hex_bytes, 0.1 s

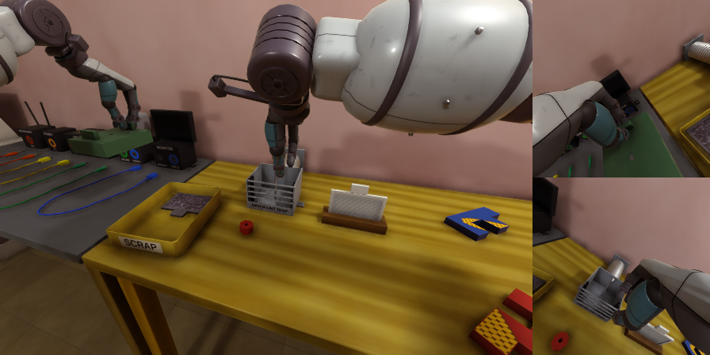R 37 189 450, 3 99 12, 26 -12 96, 28, tips 21 34 153, 30 82 155, 6 82 154. L -411 131 629, 0 100 0, -30 0 -95, 6, tips 22 -43 153, 31 -68 155, 6 -71 155. Base. Head 5 27. Camera 354, 0 45 89, 100 0 0

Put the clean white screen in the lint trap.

6D18468048097FC810C398008008008008008008008008008D27D87FD800800800FFF800800800800800800800800800800800800800800
